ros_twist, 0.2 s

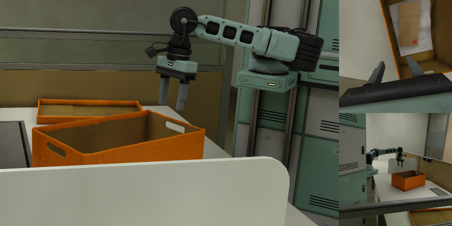R 764 -231 261, 10 -3 -99, -36 -93 0, 60. Camera 2017 366 596, -87 -42 -25, -45 89 7

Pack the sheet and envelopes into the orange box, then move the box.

finished: true
